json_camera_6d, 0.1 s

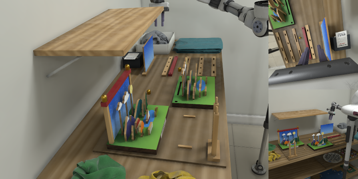R 148 -387 1497, 3 97 24, -96 -4 27, 28. Base. Camera 635, -9 -89 -45
{"arm": {"position": [0.148, -0.387, 1.497], "rotation": [-0.275, 0.236, -0.932, -0.961, -0.036, 0.274], "gripper": 0.028}, "base": [0.000, 0.000, 0.000]}

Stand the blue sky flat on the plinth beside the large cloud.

{"arm": {"position": [0.105, -0.383, 1.524], "rotation": [-0.275, 0.218, -0.936, -0.961, -0.040, 0.273], "gripper": 0.028}, "base": [0.000, 0.000, 0.000]}
